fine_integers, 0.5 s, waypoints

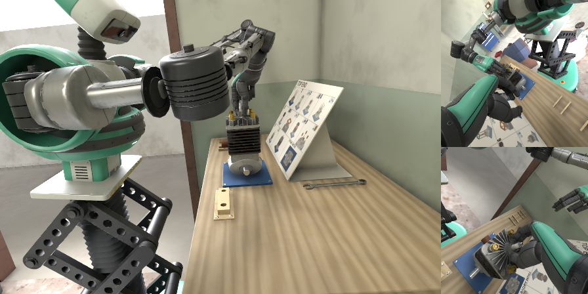R 422 96 209, 0 0 -100, -33 94 0, 13, tips 14 34 124, 23 64 125, 6 61 124, -10 40 61, -21 40 55. L 442 343 282, 0 0 -100, 34 94 0, 20, tips 15 -30 124, 24 -65 126, 7 -64 125, -10 -40 66, -21 -39 59. Base. Camera 374 -680 347, -4 95 -30, 100 1 -9
42151,9561,20940,5318,-30962,54,1290,1379,3435,12353,2333,6363,12483,629,6087,12418,-960,4007,6150,-2076,3966,5535,44233,34343,28247,5351,30954,-68,1995,1533,-2957,12439,2362,-6472,12576,661,-6432,12537,-963,-4003,6599,-2141,-3924,5939,0,0,0

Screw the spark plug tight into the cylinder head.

41940,9642,21320,-11129,-29329,-87,0,1673,4576,11983,2228,5564,12283,641,5851,12309,-953,4094,5680,-2107,4046,5212,44204,34478,28213,5347,30951,-76,1999,1514,-2952,12490,2420,-6494,12571,664,-6438,12534,-963,-4002,6605,-2098,-3928,5861,2,5,-1
